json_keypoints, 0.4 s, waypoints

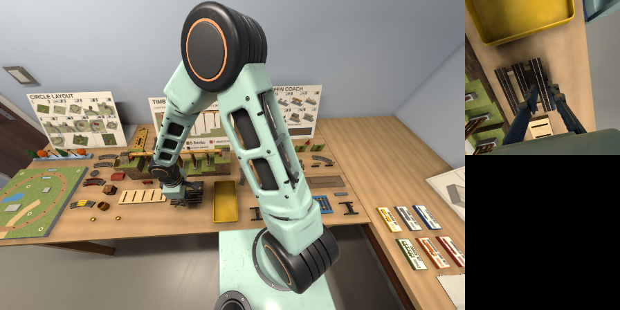R 266 320 44, 0 0 -100, -100 0 0, 25. Base. Camera -5 131 699, 61 -4 -79, -6 -100 0
{"arm": {"points": [266.1, 319.7, 163.6, 289.0, 319.9, 43.7, 243.7, 320.0, 43.6]}, "base": [0.0, 0.0, 0.000]}

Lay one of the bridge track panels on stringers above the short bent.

{"arm": {"points": [297.4, 305.1, 259.0, 316.3, 304.9, 139.0, 278.6, 305.2, 139.0]}, "base": [-0.1, 0.2, 0.000]}
